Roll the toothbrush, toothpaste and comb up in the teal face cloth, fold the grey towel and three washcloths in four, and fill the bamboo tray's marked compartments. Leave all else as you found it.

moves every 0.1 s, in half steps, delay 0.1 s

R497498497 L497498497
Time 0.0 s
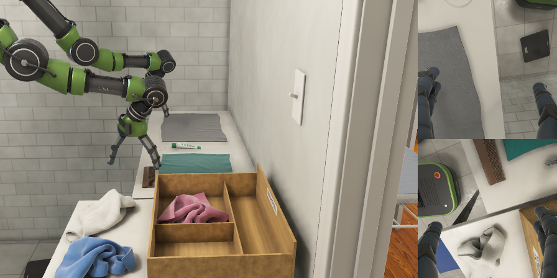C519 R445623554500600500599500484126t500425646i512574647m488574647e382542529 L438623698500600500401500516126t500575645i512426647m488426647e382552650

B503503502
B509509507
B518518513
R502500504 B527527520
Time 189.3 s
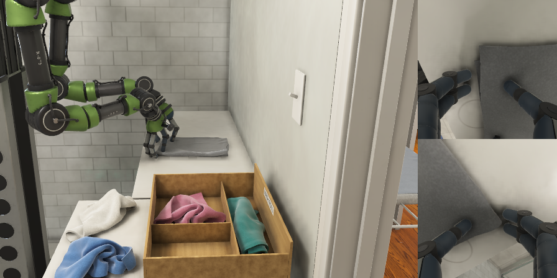C519 R453645637503600504449505414042t500469646i512529646m488528646e380590560 L455645676504600499598496482044t500531645i512471646m488471646e351588663

R502506504t500505500i500496500m500495500 L504504498t500495500i500505500m500504500
R502506504t500505500i500496500m500495500 L504504498t500496500i500505500m500504500
R502504504t500505500i500496500m500495500 L504506498t500496500i500505500m500504500
R502506504t500505500i500496500m500495500 L506506497t500496500i500505500m500504500
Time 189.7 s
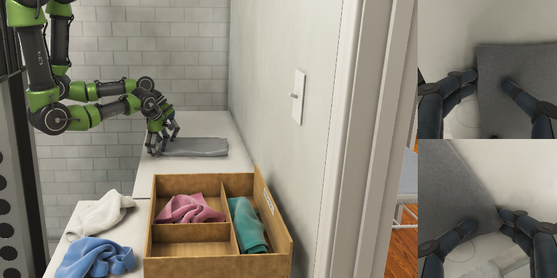C519 R454645638503600504449505414032t500474645i512524646m488522646e381590561 L456645676504600499598496482034t500527645i512477646m488475646e352588664

R502506504t500505500i500496500m500495500 L506506497t500496500i500505500m500504500
R502506504t500505500i500496500m500495500 L506504497t500496500i500505500m500504500
R502506504t500504500i500496500m500495500 L506504497t500497501i500505500m500504501
R502506504t500504500i500496500m500495500 L506506497t500497501i500505500m500504501
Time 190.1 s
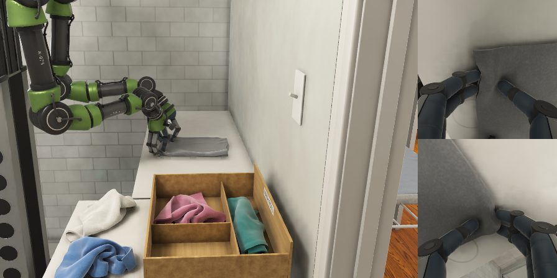C519 R454645639503600504449505414022t500479645i512520646m488517646e382590562 L458645675504600499598496482024t500522645i512482647m488480646e353589664

R502506504t500504500i500496500m500495500 L506506497t500497501i500505500m500505500
R502504504t500504500i500496500m500495500 L506506497t500496501i500505500m500506500
R502506504i500496501m500495500 L504504498t500496501i500505500m500506500
R502506504t500503501i500496501m500495500 L504506498t500496501i500505500m500506500
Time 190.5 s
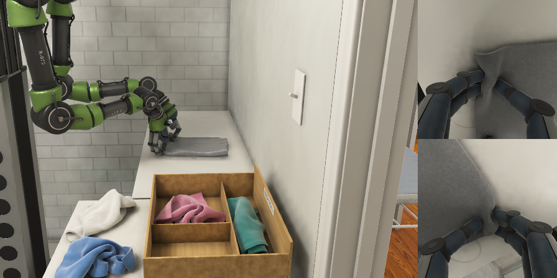C519 R455645640503600504449505414012t500484645i512515646m488511647e383589563 L459645675504600499598496482014t500517645i512487647m488485647e354589664

R502506504t500503501i500495500m500495500 L504506498t500496501i500506500m500506500
R500506503t500503501i500494500m500495500 L504506498t500495500i500506499m500506499
Rt500504501i500494500m500494500 Lt500495500i500506499m500507499
R500506500t500504500i500494499m500493499 Lt500500499i500507499m500507499
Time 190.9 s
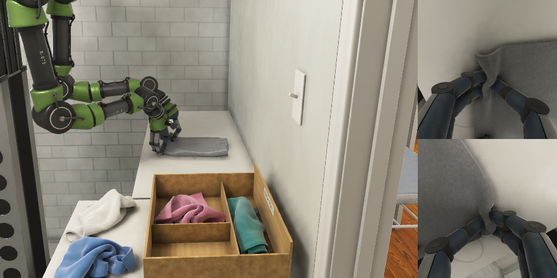C519 R455645641503600504449505414005t500487645i512511647m488508647e383589564 L460645675504600499598496482005t500513646i512491647m488490647e356589665

R499506499t500499500i500492499m500493499 L499506499t500501500m500507499
R499506499i500492499 Li500507499m500508499
Ri500492499m500496498 Li500503499m500508499
Rt500502500i500496498m500496498 Lt500493498i500507497m500507497
R500506500499500501500t500513495i500488494m500487494 Lt500481491i500517491m500516491
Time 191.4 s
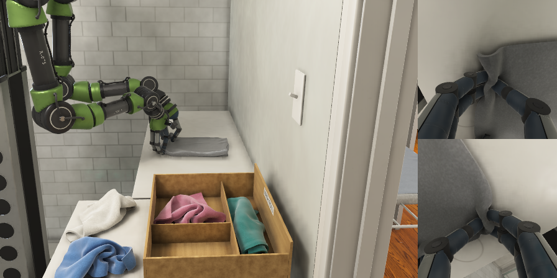C519 R455645641503600504449504414003t500486646i512507648m488505648e383589564 L460645675504600499598496482003t500514646i512494648m488494648e356589665

Rt500524487i500480488m500478488 Lt500470483i500525486m500524485
Rt500531480i500473484m500473483 Lt500469481i500526485m500526485
Rt500530482i500475485m500474484
hold
hold
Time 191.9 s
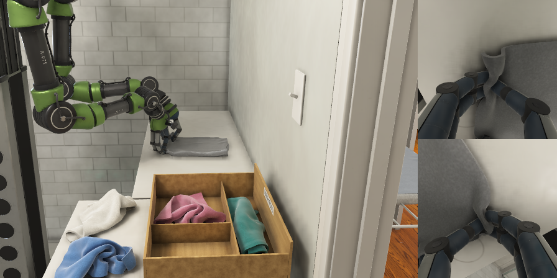C519 R455645641502600503450504414000t500488644i512505646m488503647e384589564 L460645675504600499598496482000t500512644i512496647m488496647e356589665

R500492497499502501500 L500492500
R504478498 L503478500501502501500
R511462499499502501500 L510464501
R520452499499502501500 L517454499
R525448496499504501500 L524450500
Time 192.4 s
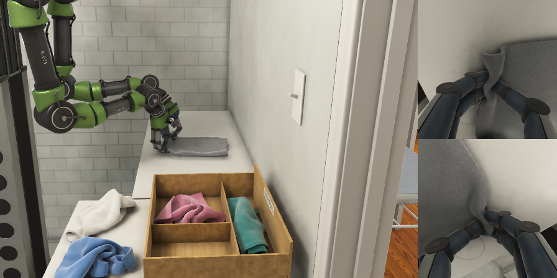C519 R456642641502600503449503414000t500489644i512505646m488502647e384589565 L461643675503600499598497481000t500512644i512496647m488497646e357589665

R531450496 L528452499
R537454498500506500500 L534456498
R540460498 L534464498
R538466497500506500500 L534470498
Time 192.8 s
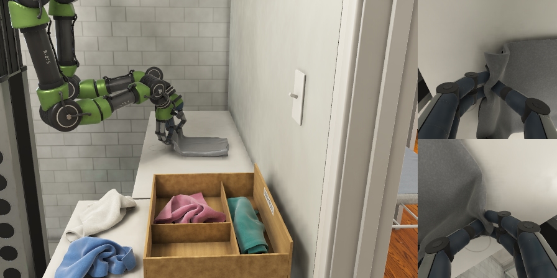C519 R462633641501600502446503416000t500489644i512505646m488502647e389588568 L467634675503600500598497481000t500512644i512496647m488497646e364590666

R534472498 L528476499
R521482498 L520484499
R510490498499502499500
hold
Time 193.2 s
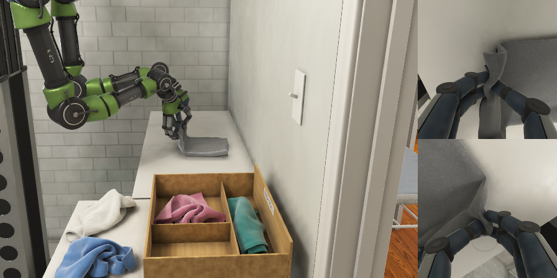C519 R468629641501600503445503417000t500489644i512505646m488502647e392588570 L471630675503600500598497481000t500512644i512496647m488497646e368590667

hold
hold
R499500499
hold
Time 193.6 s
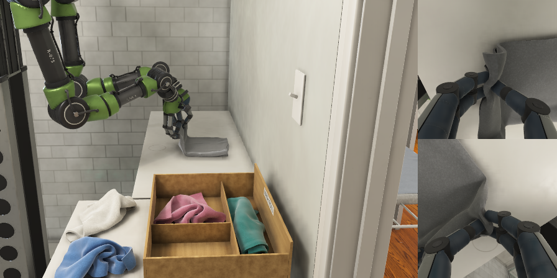C519 R468629641501600502444502417000t500489644i512505646m488502647e392587570 L472630675503600500598497481000t500512644i512496647m488497646e368590667

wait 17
R511492499501500499500 L507492498
R523486499501502499500 L517484499500498500500
R538480500503504500500 L531480498499498499500
R547478499504504498500 L538478500
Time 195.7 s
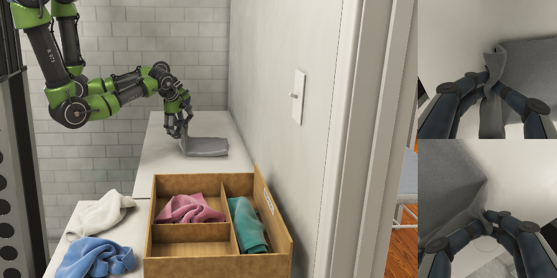C519 R470628641502600502444503417000t500489644i512505646m488502647e393587571 L473629675503600500598497481000t500512644i512496647m488497646e370590667

R555480499503506497500 L545482498500500497500
R559486497503506497500 L550486499500500497500
R564492498503508497500 L555492499500500494500
R569498498504510496500 L561498498
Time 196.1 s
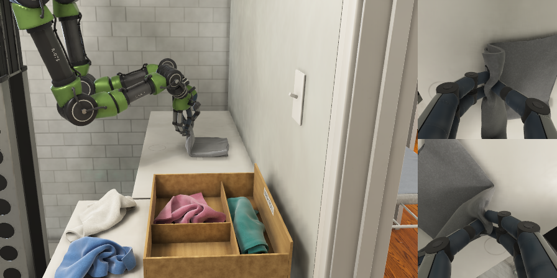C519 R480625641503600504441505419000t500489644i512505646m488502647e401585574 L482626675504600499598496481000t500512644i512496647m488497646e379589668

R571506499504510496500 L564506498498500493500
R572512498504512496500 L565510497
R571518499505512494500 L562516497498500493500
R566522498505512494500 L559520497498500493500
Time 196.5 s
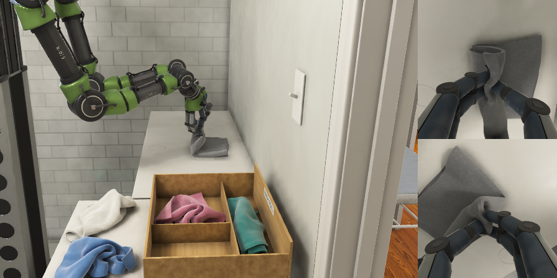C519 R491626641504600506437507423000t500489644i512504646m488502647e406583577 L491627675507600498598493482000t500512644i512496647m488497646e386588669

R562528497505512494500 L552528499500500492500
R557534497505512494500 L545532498
R547538496504510496500 L540534498500500494500
R538538497504510496500 L532536497500500494500
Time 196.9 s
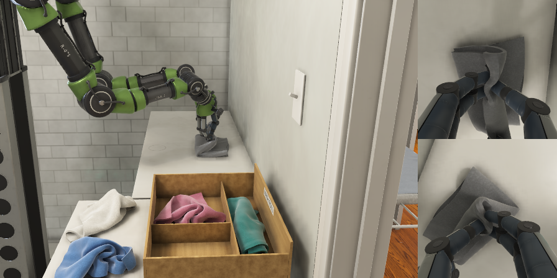C519 R503631641507599508432511428000t500490644i512504646m488502647e412580579 L502632675510599498598489482000t500512644i512496647m488497646e393587669

R530536497503508497500 L527534497
R524532497503506497500 L518532498498500496500
R514522496 L510520498
hold
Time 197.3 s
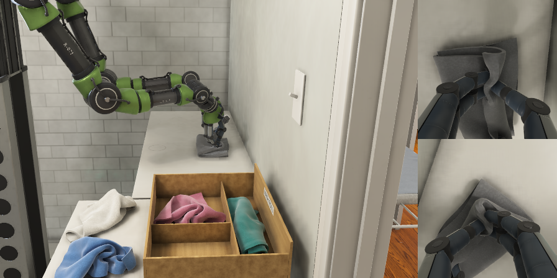C519 R509638641509599509428513431000t500490644i512504646m488502647e416577580 L507638675512599497597487482000t500512644i512496647m488497646e396585670

hold
hold
L499498499
hold
hold
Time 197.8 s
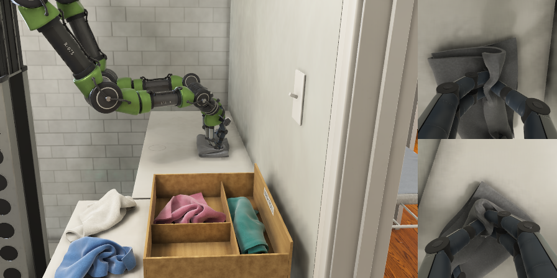C519 R510639641510599510428514432000t500490644i512504646m488502647e417577580 L508639675513599497597487482000t500512644i512496647m488497646e397585670

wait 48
R489486501499498501500 L490486499
R479472500496496502500 L483472498501500501500
R463460499496494502500 L472460499503500503500
R453454498494492503500 L463454499502500504500
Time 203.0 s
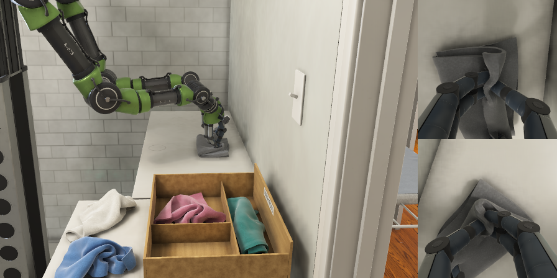C519 R508636641509599509429513431000t500490644i512504646m488502647e416578580 L506637675513599497597487482000t500512644i512496647m488497646e396586670

R442452499496488504500 L453454498503500506500
R435452500496488504500 L446454500502500507500
R428458499496486504500 L441460500
R422464500496486504500 L438468500500500506500
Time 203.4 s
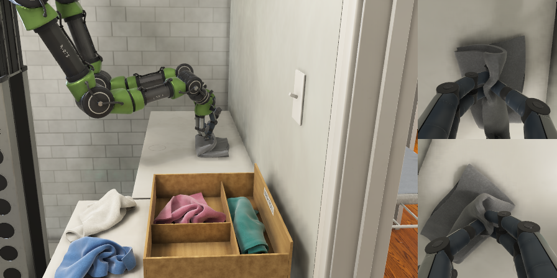C519 R497628641507600507434509425000t500490644i512505646m488502647e409581578 L497628675509600499598490481000t500512644i512496647m488497646e389587669

R419478500496486504500 L438478500500500506500
R419492500496488504500 L441488500500500506500
R425504499496490504500 L442498501500500506500
R429510501496492504500 L446504500502500504500
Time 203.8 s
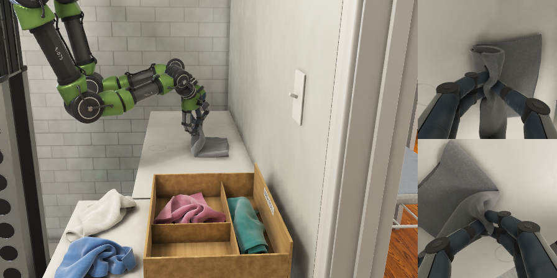C519 R485625641505600505439507421000t500490644i512505646m488502647e403584575 L488626675507600499598493481000t500512644i512496647m488497646e383589668

R436516499497492503500 L453506501502500504500
R445518498497494503500 L460506499502500504500
R464514497 L474504498
R482508499499498501500
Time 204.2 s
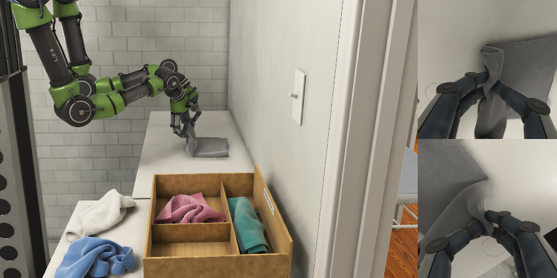C519 R474628641503600503442504418000t500490644i512505646m488502647e396586572 L480627675505600499598495481000t500512644i512496647m488497646e377590668

hold
hold
hold
hold
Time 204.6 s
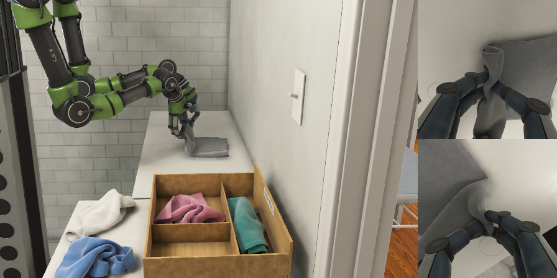C519 R473629641502600503443504418000t500490644i512505646m488502647e395587572 L479627675504600500598496481000t500512644i512496647m488497646e376590668

hold
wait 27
R513496498501502499500 L511500499
R530494497501504499500 L524500500499500499500
R548492498503506497500 L538500500500500497500
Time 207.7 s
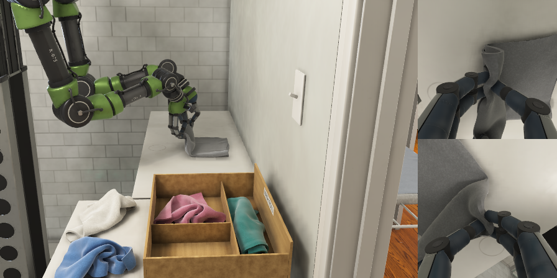C519 R474629641502600503443504418000t500490644i512505646m488502647e395587572 L480627675504600499598496481000t500512644i512496647m488497646e376590668

R559494497504508498500 L547502499498500496500
R565500497506510497500 L555506499500500494500
R568504497506512497500 L558510499498500493500
R568516497505514494500 L561518498
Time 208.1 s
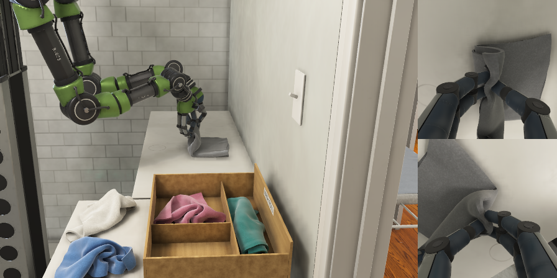C519 R483628641504600505439506421000t500490644i512504646m488502647e401585574 L488628675506600499598494481000t500512644i512496647m488497646e382589668

R566526495505514494500 L558528499498500493500
R558536496505512494500 L554536497500500492500
R549540493505510494500 L545540498500500492500
R538540494505508494500 L532542497500500492500
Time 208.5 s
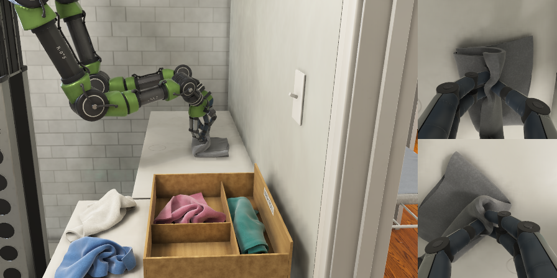C519 R495632641506600508433510426000t500490644i512504646m488502647e407582577 L498633675509600498598491481000t500512644i512496647m488497646e390587669

R527538494505506494500 L524538497498500493500
R517526496 L513526498
hold
hold
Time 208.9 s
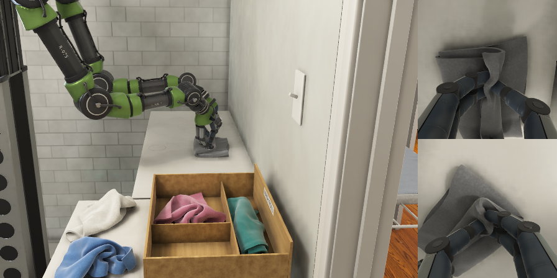C519 R501639640509599510431514429000t500490644i512504646m488502647e410581577 L503640675512599497597487481000t500512644i512496646m488497646e393587669

hold
hold
Rt500524486i500480489m500479487 L501498499t500474485i500521488m500520488
R501500501499502499500t500510495i500495496m500496495 Lt500488494i500505495m500504495
R503500503t500492501i500513500m500515500 L504498498t500506500i500487500m500486500
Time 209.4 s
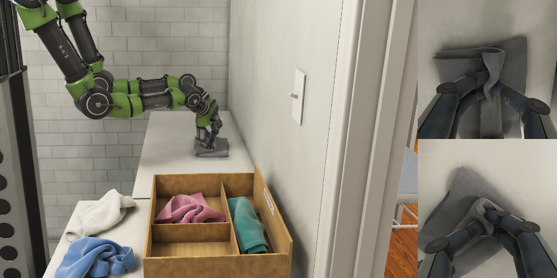C519 R501639640510599510431514429000t500490644i512504646m488502647e410581577 L504640675513599497597487481000t500512644i512496646m488497646e393586669

R506500505t500485502i500519501m500522500 L507500498501498499500t500513501i500480500m500480500
R506500505500502500500t500482503i500519501m500522501 L508500497t500516502i500480500m500480500
R507500504t500489501m500513500 L508500497t500511501i500488500m500488500
R506500503500502500500t500497500i500504500m500504500 L508498497t500504500i500496500m500496500
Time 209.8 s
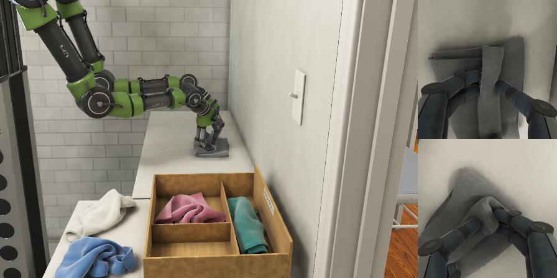C519 R503640641510599510430514430030t500476645i512523647m488523647e411580578 L505640674513599498597486482030t500524645i512477646m488477646e394586669

R506500503500502500500 L507498498t500500501m500500501
R504500504 L507498498t500496499i500502500m500502500
R504498504500502500500t500505499i500496499m500496499 Lt500491498i500506499m500506499
Rt500509497i500493498m500493498 Lt500486496i500510498m500510498
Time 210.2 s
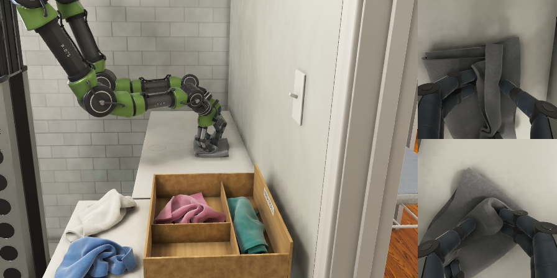C519 R504640642510599509429514431033t500474645i512525647m488524646e412580579 L507640674514599498597486482033t500525645i512476646m488476646e396586669

R500498500i500492498 Lt500491498i500507499m500507499
Rt500504499i500496499 L499498499t500497500
Rt500500501m500499501
Rt500498502i500501501m500501501 Lt500502502i500500501m500500501
